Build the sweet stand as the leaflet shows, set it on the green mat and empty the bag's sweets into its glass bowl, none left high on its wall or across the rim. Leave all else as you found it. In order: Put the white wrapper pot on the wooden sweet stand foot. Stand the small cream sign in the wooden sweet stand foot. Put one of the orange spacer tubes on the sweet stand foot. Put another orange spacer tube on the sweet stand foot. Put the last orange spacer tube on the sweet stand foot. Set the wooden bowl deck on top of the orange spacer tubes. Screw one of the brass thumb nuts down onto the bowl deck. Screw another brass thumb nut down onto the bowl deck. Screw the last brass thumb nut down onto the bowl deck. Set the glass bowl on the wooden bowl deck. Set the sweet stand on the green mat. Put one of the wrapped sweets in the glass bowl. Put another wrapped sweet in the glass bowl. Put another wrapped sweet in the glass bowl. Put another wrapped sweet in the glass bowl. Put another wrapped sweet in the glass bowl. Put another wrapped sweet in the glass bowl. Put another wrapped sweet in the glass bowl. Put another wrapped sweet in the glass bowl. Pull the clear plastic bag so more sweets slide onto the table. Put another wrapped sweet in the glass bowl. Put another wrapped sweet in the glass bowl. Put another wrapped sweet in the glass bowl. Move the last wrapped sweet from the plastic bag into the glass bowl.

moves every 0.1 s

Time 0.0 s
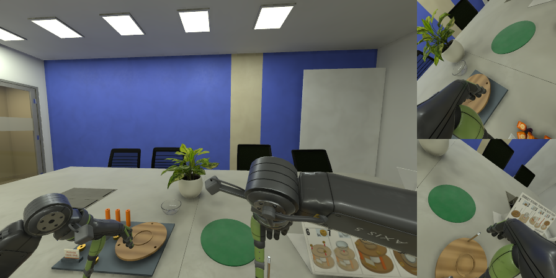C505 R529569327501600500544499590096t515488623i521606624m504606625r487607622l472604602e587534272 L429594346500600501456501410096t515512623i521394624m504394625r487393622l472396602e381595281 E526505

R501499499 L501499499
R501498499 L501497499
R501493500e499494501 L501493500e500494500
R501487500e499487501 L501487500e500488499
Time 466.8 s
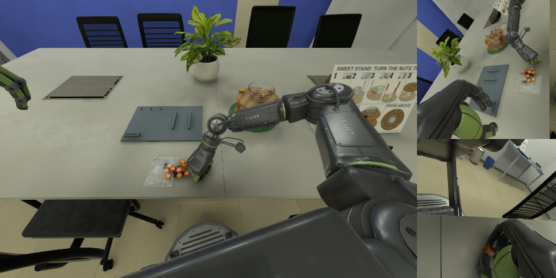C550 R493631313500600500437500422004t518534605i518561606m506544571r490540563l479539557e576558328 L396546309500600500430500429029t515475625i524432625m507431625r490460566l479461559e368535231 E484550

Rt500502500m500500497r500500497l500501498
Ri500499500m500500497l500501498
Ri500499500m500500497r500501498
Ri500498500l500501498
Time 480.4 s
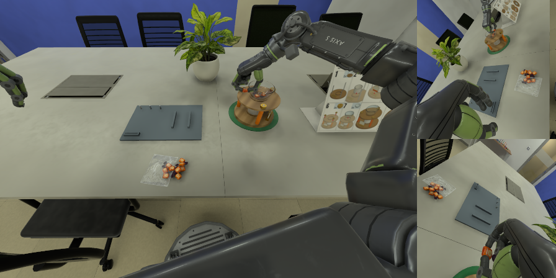C550 R535576376499600499403500525006t518531606i518561608m507544567r490541559l479540554e601537311 L396544308500600500430500429029t515475625i524432625m507431625r490460566l479461559e368534231 E484550

R545507547501533499500
R545512547501532499500
R540518542501528499500
R532522534501523499500e493503507
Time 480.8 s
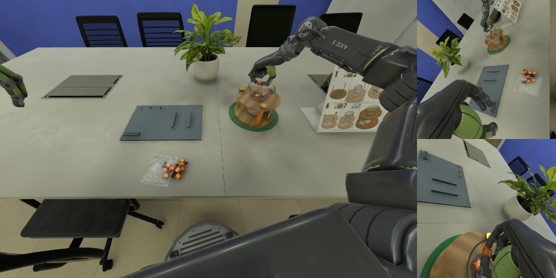C550 R554581396499600499425500566006t518531606i518561608m507544567r490541559l479540554e600538312 L396544308500600500430500429029t515475625i524432625m507431625r490460566l479461559e368534231 E484550

R520524522501517499500
R510521511501511499500
R503513503501505499500
R501504500
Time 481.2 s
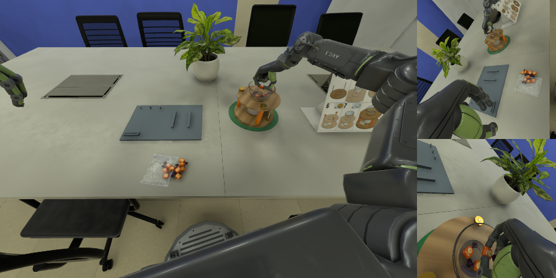C550 R560590402500600500438500579006t518531606i518561608m507544567r490541559l479540554e599540313 L396544308500600500430500429029t515475625i524432625m507431625r490460566l479461559e368534231 E484550

hold
hold
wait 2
R499499499
R498499498
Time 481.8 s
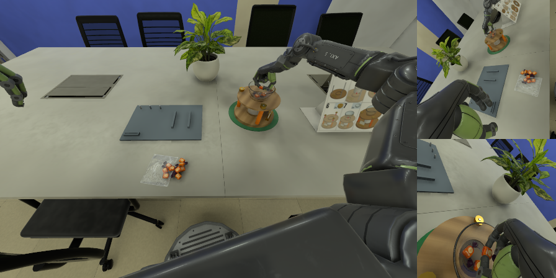C550 R560590402500600500438500579006t518531606i518561608m507544567r490541559l479540554e599540313 L396544308500600500430500429029t515475625i524432625m507431625r490460566l479461559e368534231 E484550

hold
hold
hold
Rt500501500i500498499
Rt499500500i500499500
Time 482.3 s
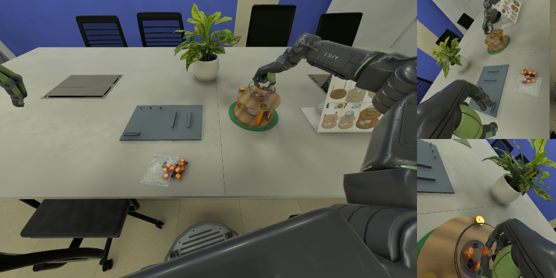C550 R560590402500600500438500579006t518531607i518561608m507544567r490541559l479540554e599540313 L396544308500600500430500429029t515475625i524432625m507431625r490460566l479461559e368534231 E484550

Rt500498500i500502500
Rt500495501i500504500
Rt500493500i499507499m500500502r500500502l500500501
Rt500497499m500500504r500499504l500499503
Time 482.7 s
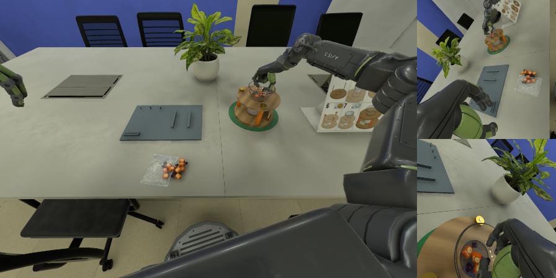C550 R560590402500600500438500579013t518527607i518565608m507544567r490541560l478540554e599540313 L396544308500600500430500429029t515475625i524432625m507431625r490460566l479461559e368534231 E484550

Rm500500506r500499505l500499504
Ri500501500l501499504
R500493499m500500503
R500484499r500500502
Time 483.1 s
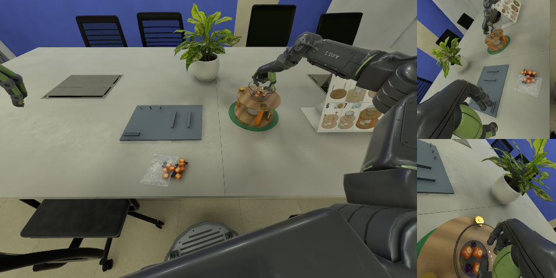C550 R560589402500600500438500579015t518526606i517568608m507544573r490540565l479539559e599540313 L396544308500600500430500429029t515475625i524432625m507431625r490460566l479461559e368534231 E484550

R498476498m500500501l500500501
R496474495500498500500
R487477486500493500500
R474483472500489500500
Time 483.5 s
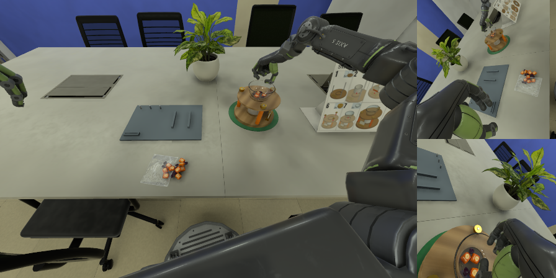C550 R557580400500600500435500576015t518526606i517568608m507544574r490540566l479539560e600536312 L396544308500600500430500429029t515475625i524432625m507431625r490460566l479461559e368534231 E484550

R464489461500485500500
R458495454499481501500
R455500452499478501500
R454503451499477500500e502498497
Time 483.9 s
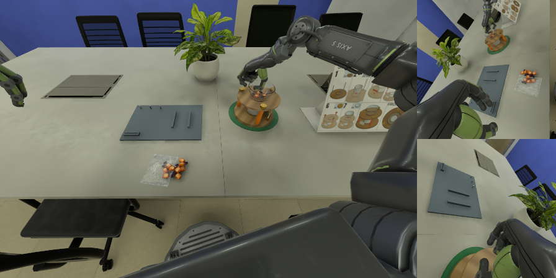C550 R538578379500600500415500552015t518526606i517568608m507544574r490540566l479539560e604536309 L396544308500600500430500429029t515475625i524432625m507431625r490460566l479461559e368534231 E484550

R455506451500477500500e499497500
R455507451500476501500
R455510451499475501500
R455512452499474501500
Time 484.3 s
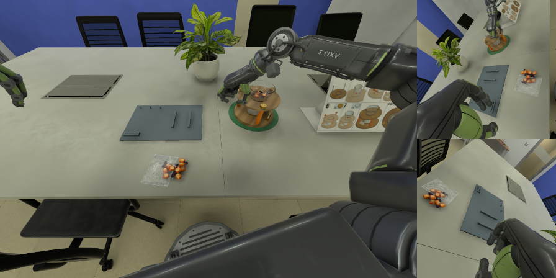C550 R518582358500600501402500519015t518526606i517568608m507544574r490540566l479539560e602535310 L396544309500600500430500429029t515475625i524432625m507431625r490460566l479461559e368534232 E484550

R456514453499474501500
R456515452499474500500
R456517452499475500500
R457519453500475501500
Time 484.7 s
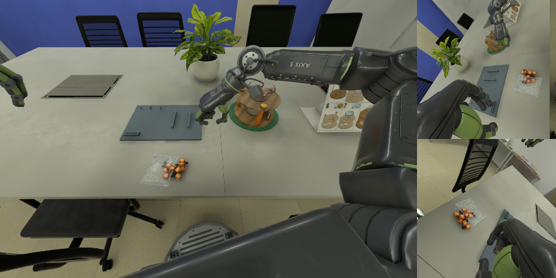C550 R499589338501600500402501481015t518526606i517568608m507544574r490540566l479539560e593536317 L396544309500600500430500429029t515475625i524432625m507431625r490460566l479461559e369534231 E484550

R458521455500475501500e465503521
R459524455499476501500
R461529456499477501500
R463534459500479501500
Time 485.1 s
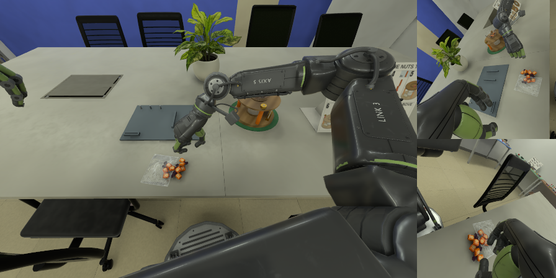C550 R482601320501600500415500448015t518526606i517568608m507544574r490540566l479539560e576539326 L396544309500600500430500429029t515475625i524432625m507431625r490460566l479461559e369534231 E484550

R468537465500481501500
R476539472500484501500
R485535481500488501500
R493529489500491501500
